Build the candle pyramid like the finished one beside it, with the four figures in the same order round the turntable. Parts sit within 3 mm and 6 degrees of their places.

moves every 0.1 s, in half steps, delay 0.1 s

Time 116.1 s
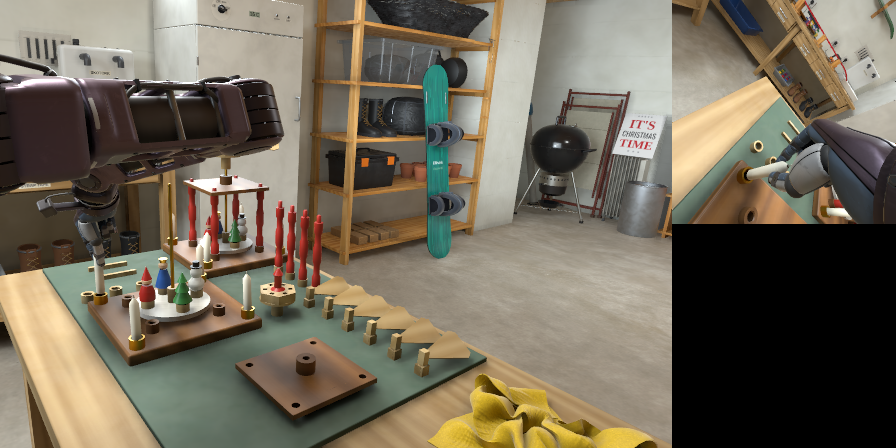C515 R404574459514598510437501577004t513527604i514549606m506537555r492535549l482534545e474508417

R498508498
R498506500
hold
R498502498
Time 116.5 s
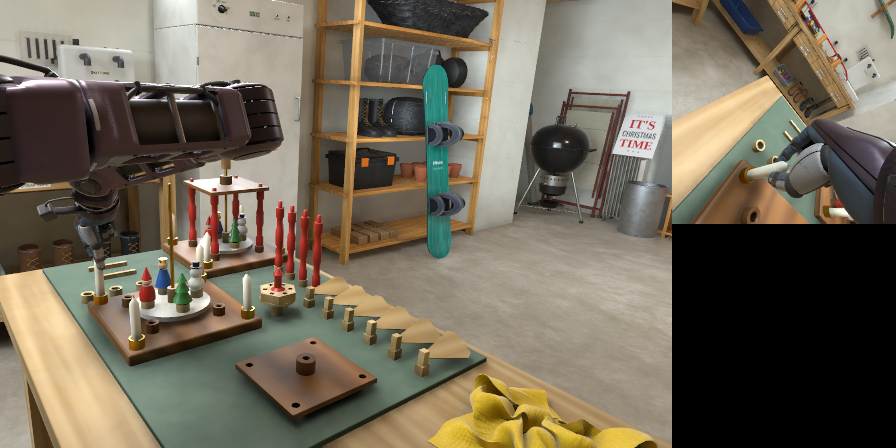C515 R404575459514598510437501577004t513527604i514549606m506537555r492535549l482534545e474509417

hold
hold
R498500500t501509498i501490497l500501500
Rt502515495i502484494
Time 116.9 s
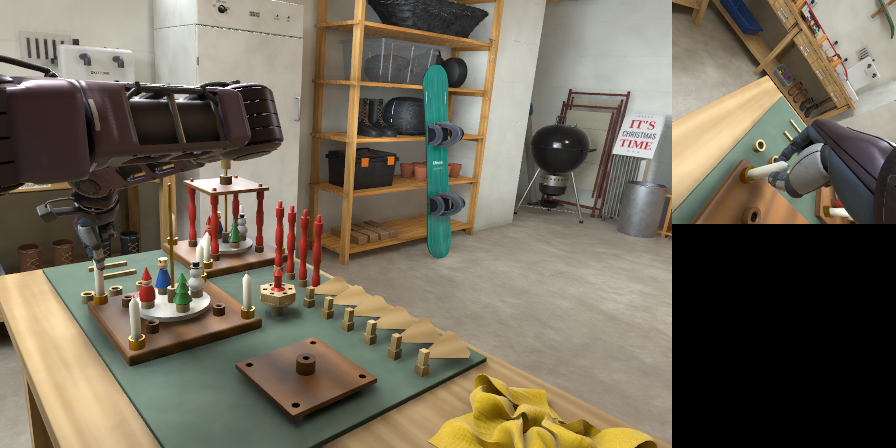C515 R404575459514598510437501577004t513527604i514549606m506537555r492535549l482534545e474509417

Rt503520493i504479491m500500499r500500499l500501499
R498506500t503521492r500501498
R498510498m500501498l500500499
R498512498l500500499
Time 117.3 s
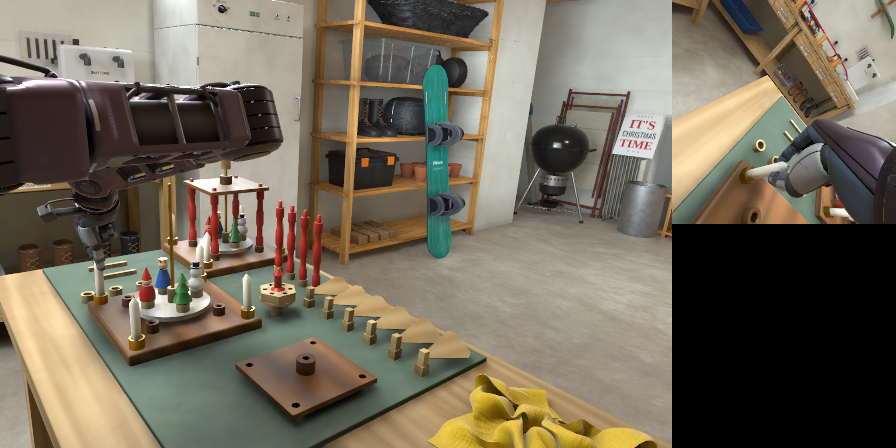C515 R404576459514598510437501577003t513527604i513548606m506537554r492536548l482535544e474509417

R498512498
R498514500
R498516500e496506502
R498516500
